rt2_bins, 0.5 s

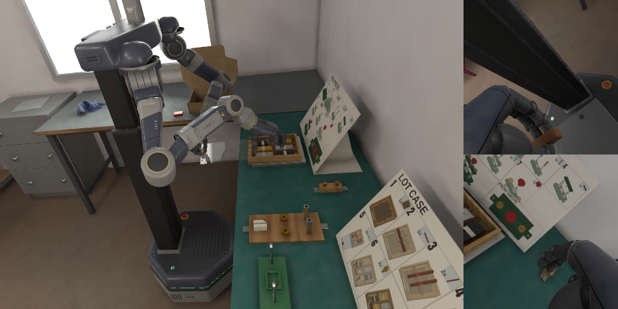R 462 -189 182, 4 1 -100, 96 26 5, 83, tips 15 -2 125, 24 96 126, 6 96 125, -10 40 66, -21 39 59. L 163 17 50, 17 -1 -99, 98 5 17, 9, tips 15 -34 125, 24 -58 125, 6 -59 126, -10 -43 56, -22 -41 51. Base. Camera 441 -1094 782, -11 82 -56, 99 5 -12

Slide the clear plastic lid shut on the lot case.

0 128 128 128 128 128 128 34 128 128 128 128 128 128 128 128 128 128 128 128 128 128 128 137 140 126 125 126 116 255 128 128 128 128 128 128 128 128 128 128 128 128 128 128 128 128 128 128
